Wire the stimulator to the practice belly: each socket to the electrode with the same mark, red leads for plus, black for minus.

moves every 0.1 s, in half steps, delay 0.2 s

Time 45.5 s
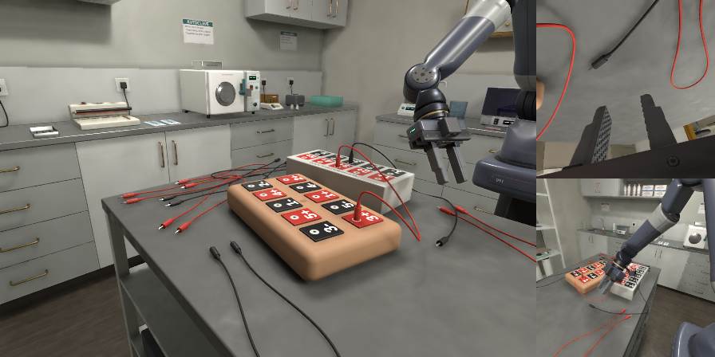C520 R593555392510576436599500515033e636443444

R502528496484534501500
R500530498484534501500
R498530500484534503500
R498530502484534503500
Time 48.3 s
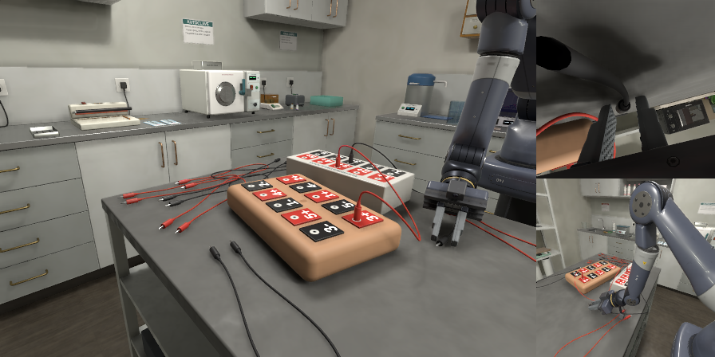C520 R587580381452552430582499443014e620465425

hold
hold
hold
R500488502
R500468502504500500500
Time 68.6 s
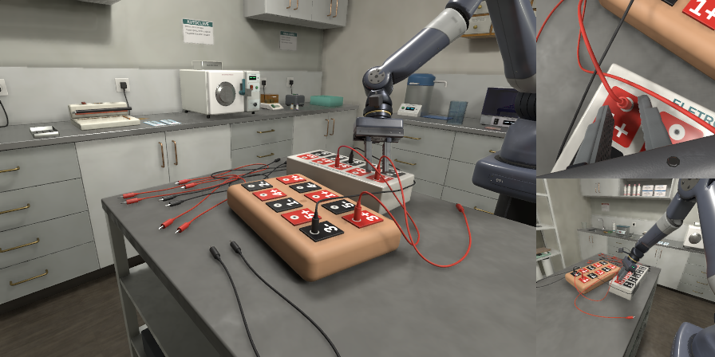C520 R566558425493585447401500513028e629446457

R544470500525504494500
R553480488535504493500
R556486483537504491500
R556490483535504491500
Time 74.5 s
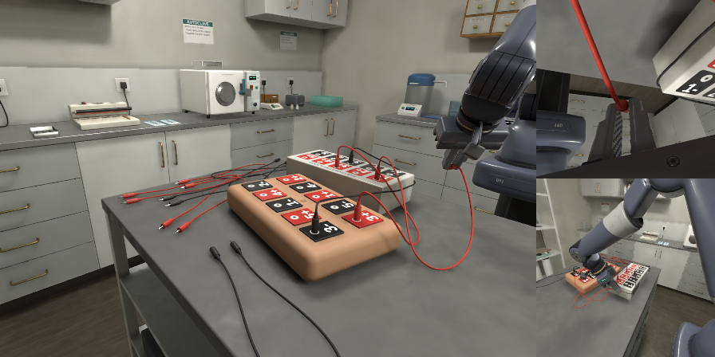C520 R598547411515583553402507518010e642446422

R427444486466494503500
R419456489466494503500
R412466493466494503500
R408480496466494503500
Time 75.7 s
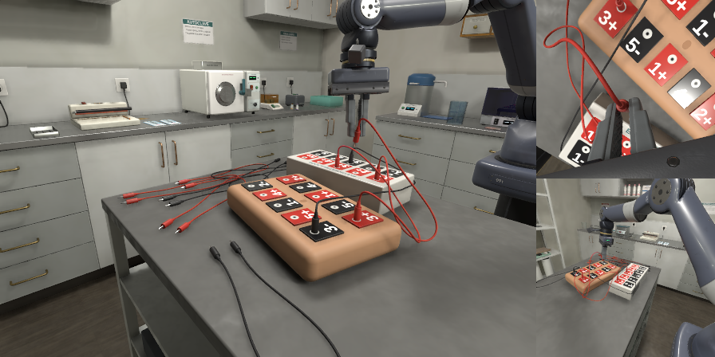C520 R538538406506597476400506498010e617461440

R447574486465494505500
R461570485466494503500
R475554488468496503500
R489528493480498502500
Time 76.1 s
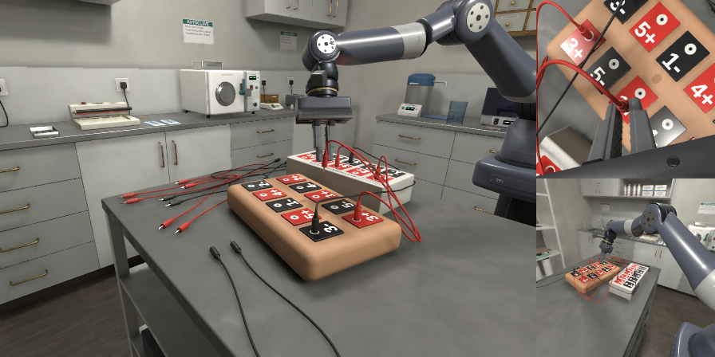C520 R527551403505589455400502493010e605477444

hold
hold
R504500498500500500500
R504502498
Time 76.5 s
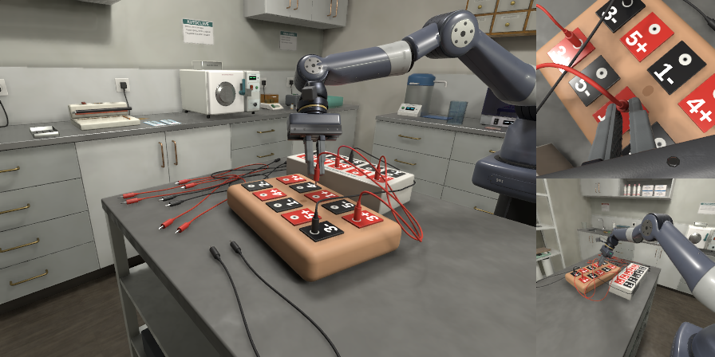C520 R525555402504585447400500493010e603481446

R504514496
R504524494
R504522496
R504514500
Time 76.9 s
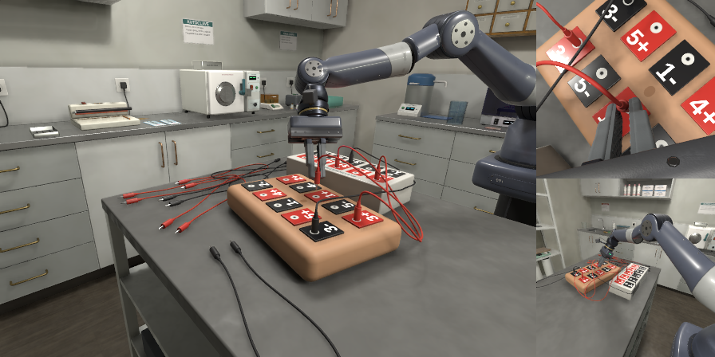C520 R526558402504585447400500492010e603482445

R502508502
R502508502
R502508500
R502512500
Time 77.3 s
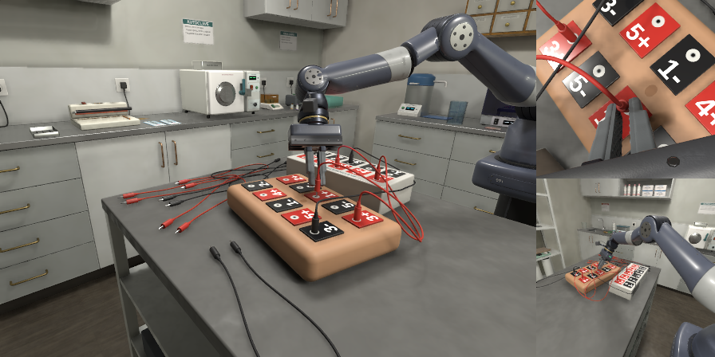C520 R526561402504585447400500492010e603483445

R504516498
R504518500
R504522500
R504528500
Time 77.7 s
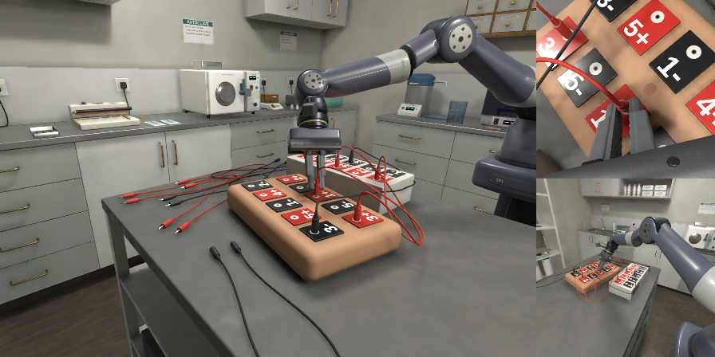C520 R526563402504585447400500493010e602484445

R504522498
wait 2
R504512498
R504504498
R504500498
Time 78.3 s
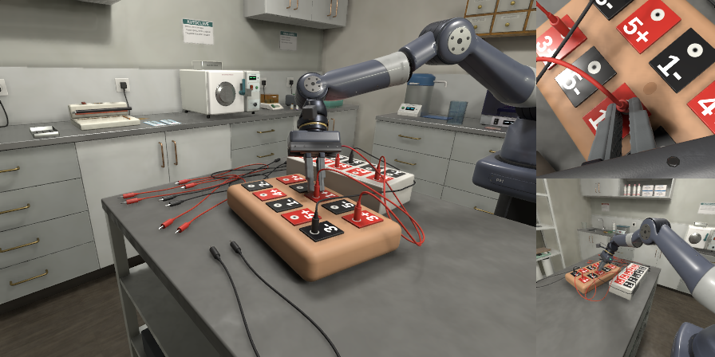C520 R526564402504584446400500493010e602485445

R504496498
hold
hold
R504496500500500500517
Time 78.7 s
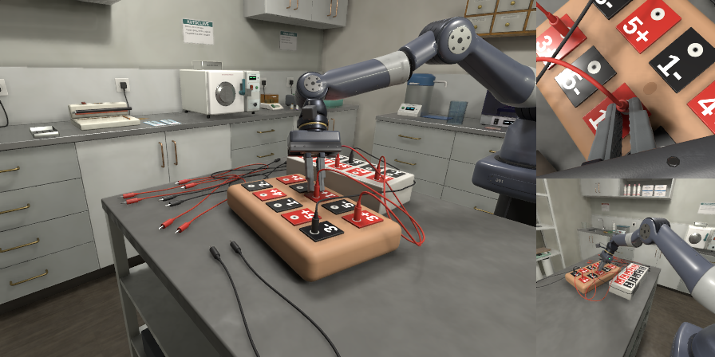C520 R526564402504585447400500493010e602484445

hold
hold
hold
R501488506
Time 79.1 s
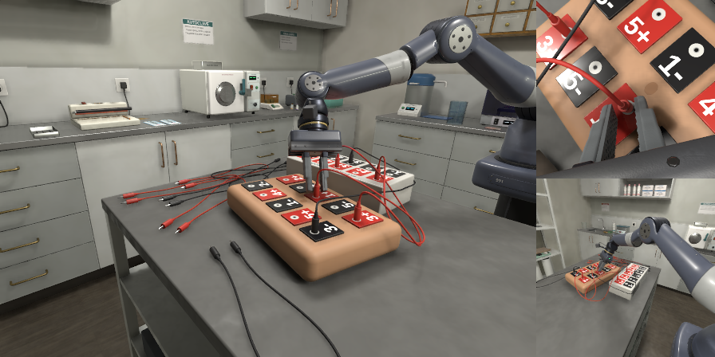C520 R526564402504585448400500493027e602484445

R501468518
R504444528
R511422531
R522408530502506498500
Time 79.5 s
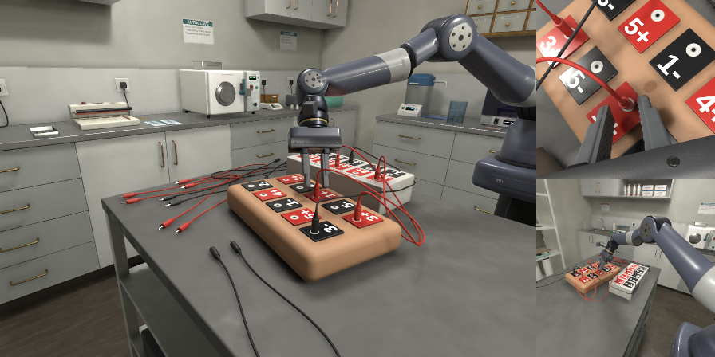C520 R526559404504585448400500493027e604480447

R528404522506516497500
R533406517508522497500
R537406513510524495500
R543408510510524495500
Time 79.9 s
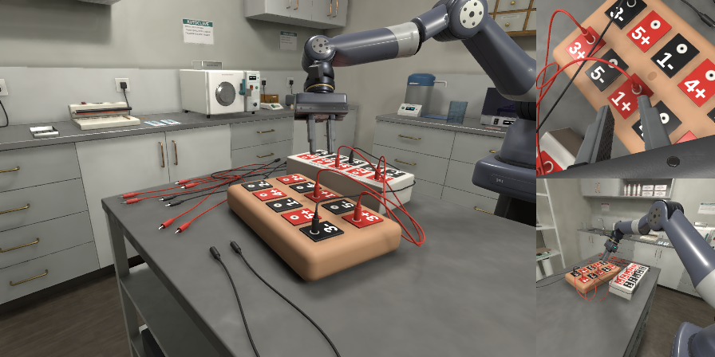C520 R530540410501586450400502501027e613464449

R554414504510524495500
R566424499510524495500
R577436492510524497500
R588452483510524497500
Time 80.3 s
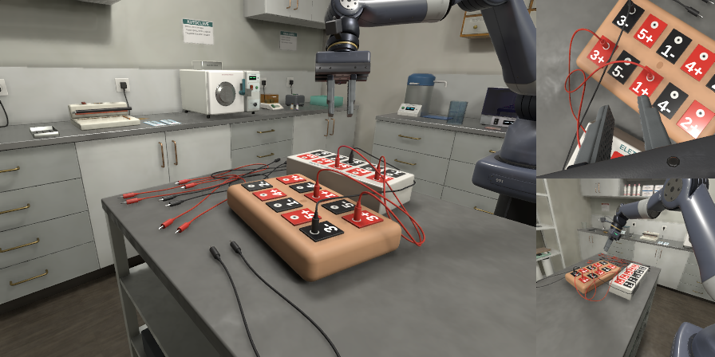C520 R540520411496590457402505520027e628448449

R594470478508524495500
R596484474508524495500
R599492472510524495500
R599496472510524495500
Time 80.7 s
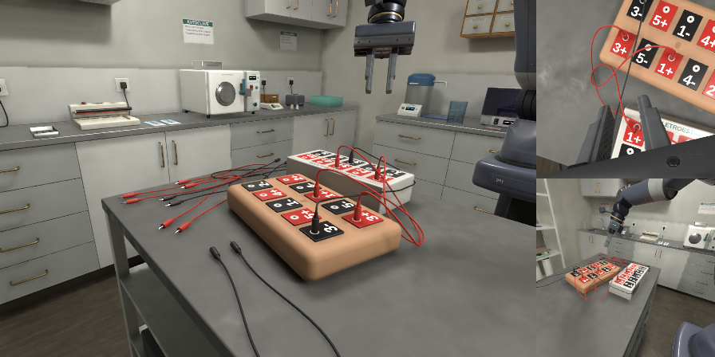C520 R560512407491593465408505538027e648435448

R599498472510524495500
R597498472508524495500
R597498470508524495500
R599498472511526493500
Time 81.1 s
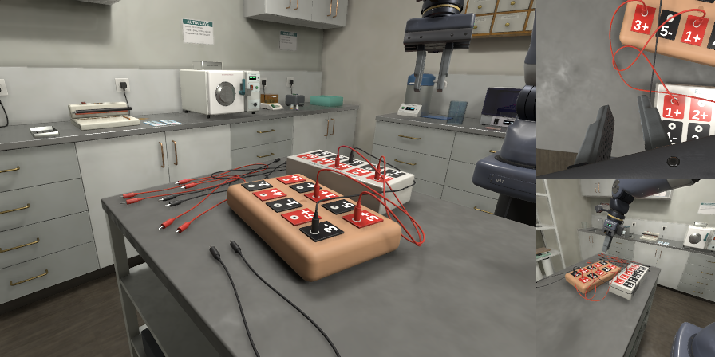C520 R581511401488596475416504555027e665429448

R598498476511526493500
R587498487508524495500
R568498502508524495500
R542498507506520497500
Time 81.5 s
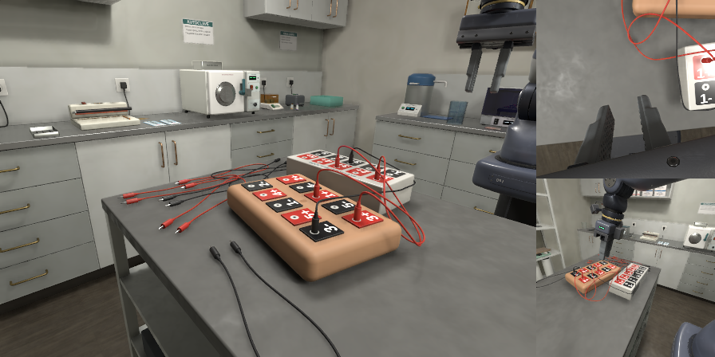C520 R602510395488598485429502570027e677427451

R518498505
R504500502502502498500
hold
hold
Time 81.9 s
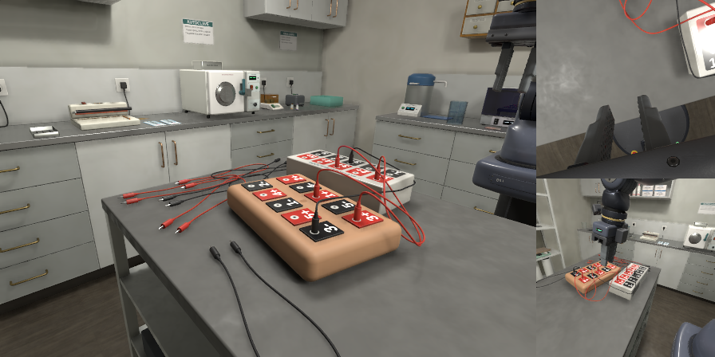C520 R610510396488599490437500578027e680427453

B500499500
B499494500
B498487500
B497480500
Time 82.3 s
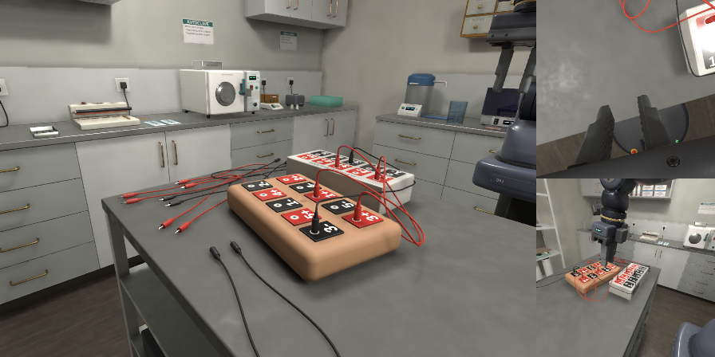C520 R610510396488599491437500578027e679427454

B497474500
B496468500
B495462500
B494457500
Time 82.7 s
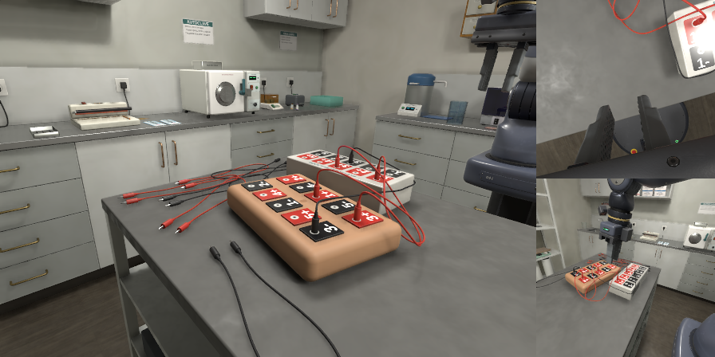C520 R605510404488599491437500578027e673427463

B493452500
B493447500
B492442500
B492439500
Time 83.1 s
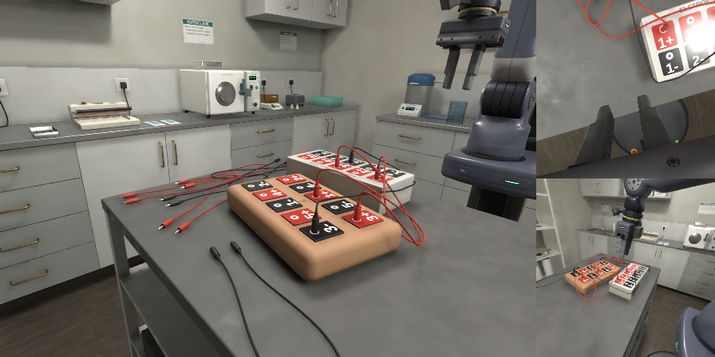C520 R594510421488599491437500578027e662427481

B491435500
B491433500
B491431500
B491430500
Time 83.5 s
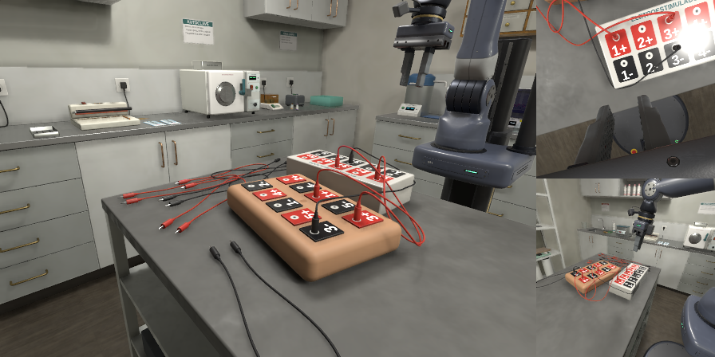C520 R580510445489599491437500578027e647427505

B491428500
B490428500
B490430500
B491431500
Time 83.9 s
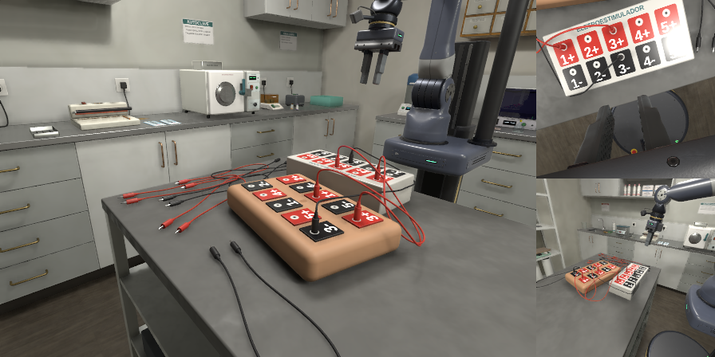C520 R563510472489599491437500578027e630427532

B491431500
B491434500
B492437500
B492441500
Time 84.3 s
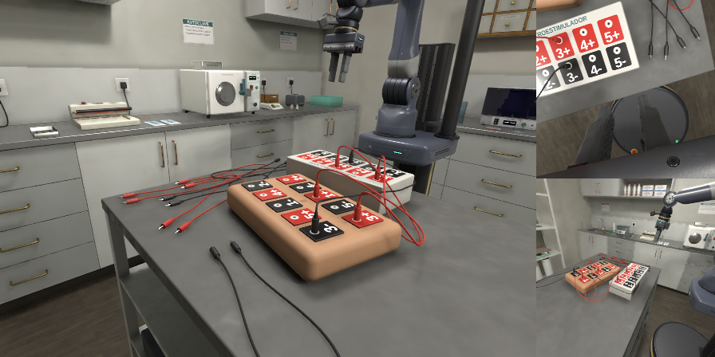C520 R545510501489599491437500578027e614427558

B492444500
B493449500
B494454500
B495460500
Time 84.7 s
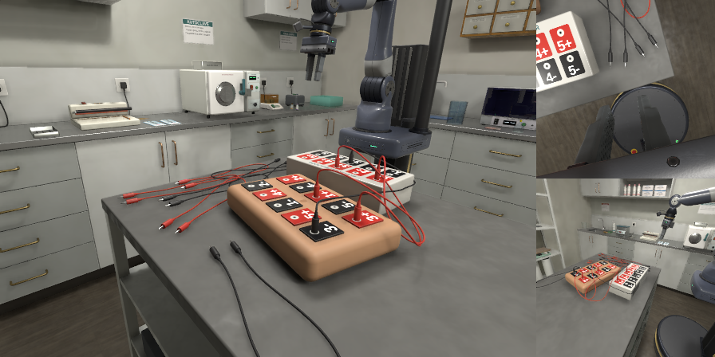C520 R533510520489599491437500578027e601427579

B495464500
B496470500
B497477500
B498484500
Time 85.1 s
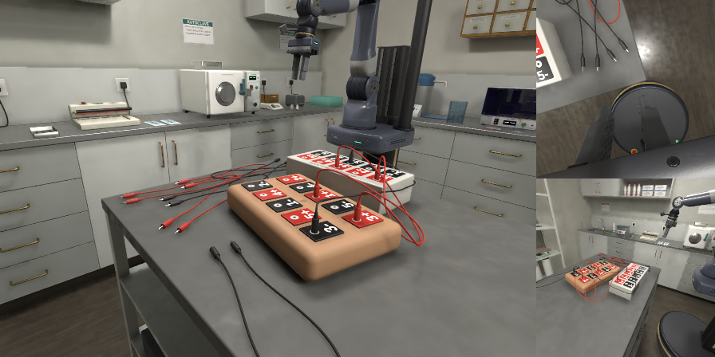C520 R524510535489599491437500578027e593427593

B499490500
hold
B500497504
B500493510
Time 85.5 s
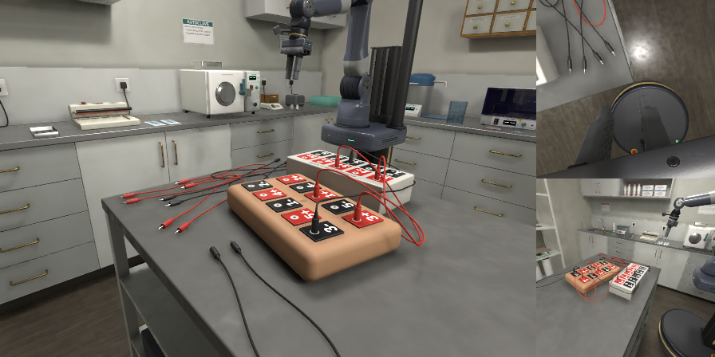C520 R520510540489599491437500578027e590427597

B500487518
B500481524
B501476531
B501472537
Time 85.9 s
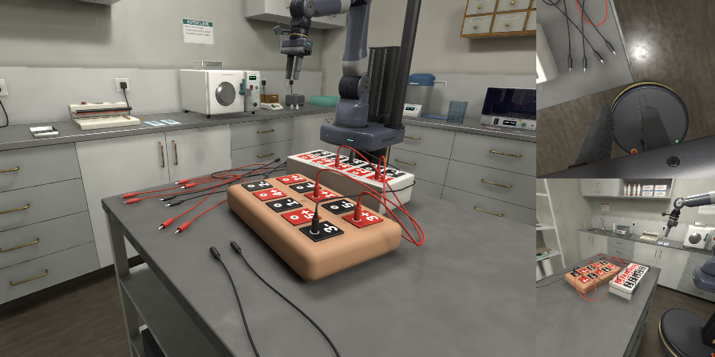C520 R521510539489599490434500575027e587427600

B501467544
B502462549
B502458555
B502455560
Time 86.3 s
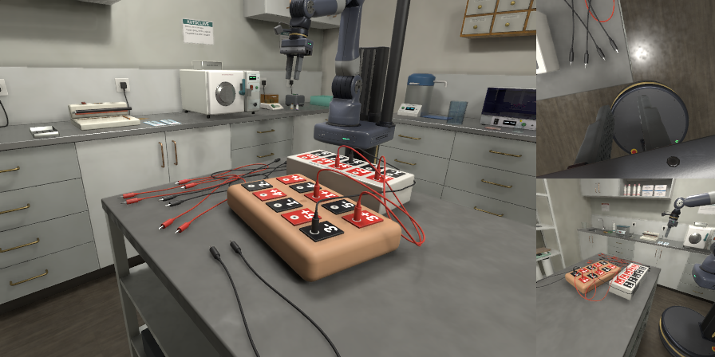C520 R521510539490599489425500567027e579427608

B503452564
B504448569
B504445572
B504442576
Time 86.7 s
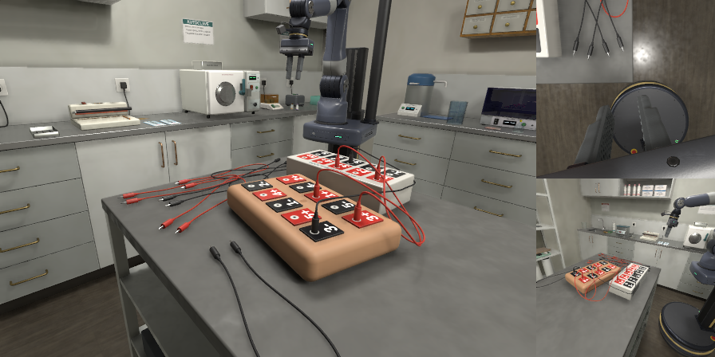C520 R522510539492599487414500551027e565427617

B504441577
B504439581
B504438583
B505437584
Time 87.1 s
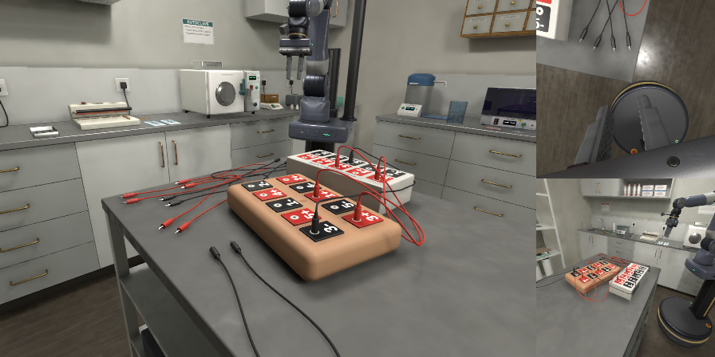C520 R523510538495599486405500530027e547427625

B505437582
B505436583
B505437583
B505439581
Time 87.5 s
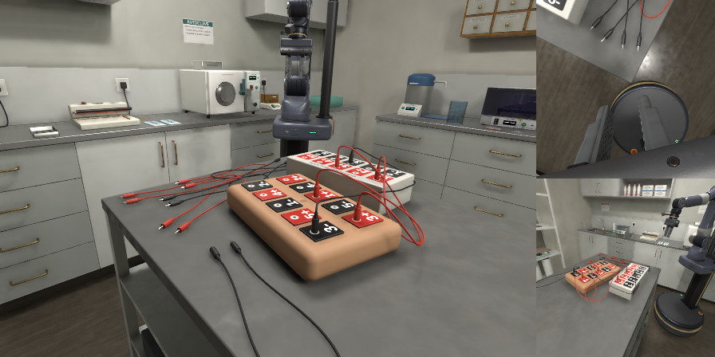C520 R524510538499599485400500505027e525427628

B504441579
B504441578
B504444574
B504446571
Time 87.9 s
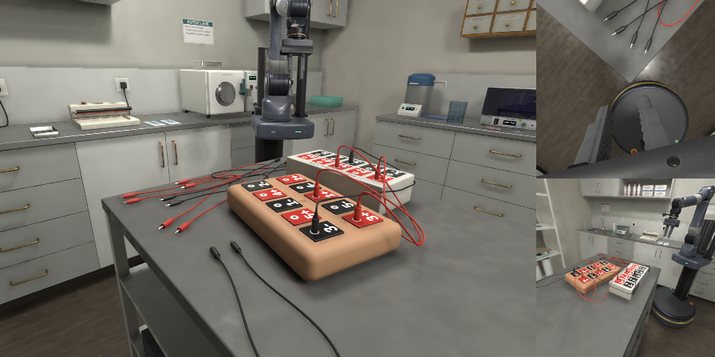C520 R525510538503599486402500480027e504427625

B503450567
B503453562
B502457557
B502461552
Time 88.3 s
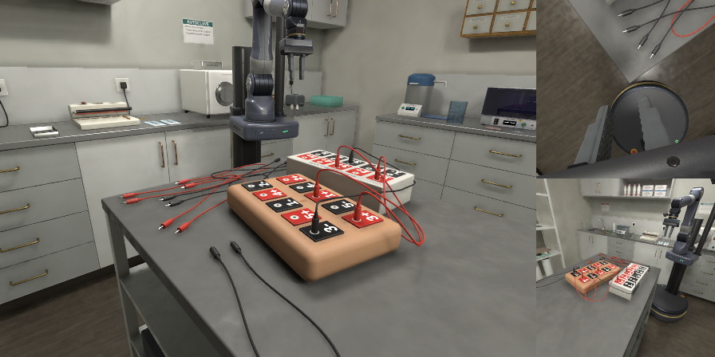C520 R525510538506599487408500460027e487427619

B501465546
B501469540
B501474534
B501480527
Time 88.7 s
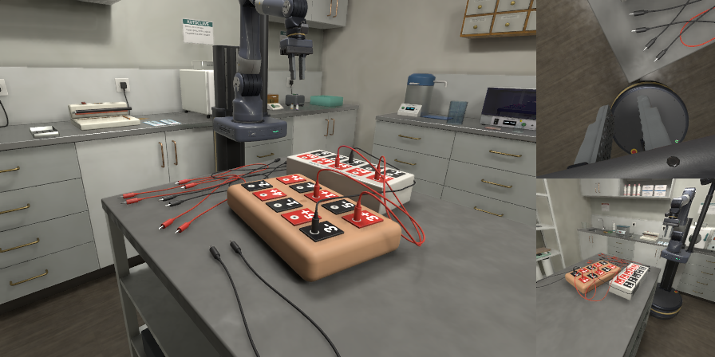C520 R526510538508599488416500446027e476427613

B500485520
B500490514
B500495507
B500495502
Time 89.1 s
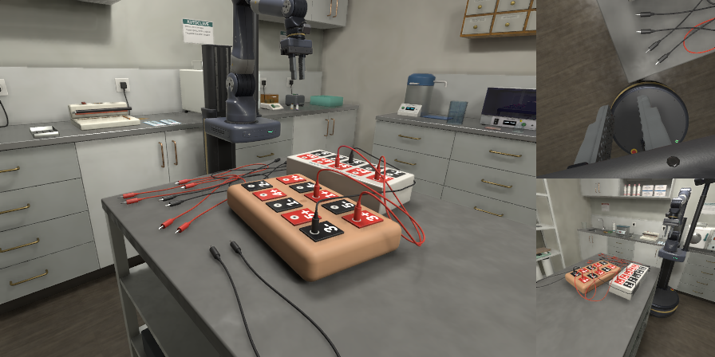C520 R526510539509599488420500440027e472427610

B501488500
B503476500
B505464500
B507454500
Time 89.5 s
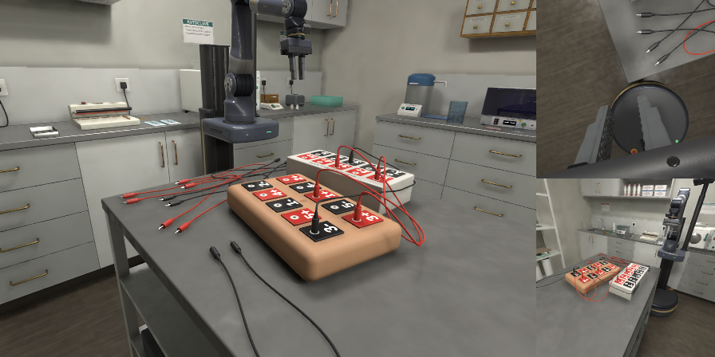C520 R525510537509599488421500439027e468427606

B508446500
B509441501
B509438501
B509437501
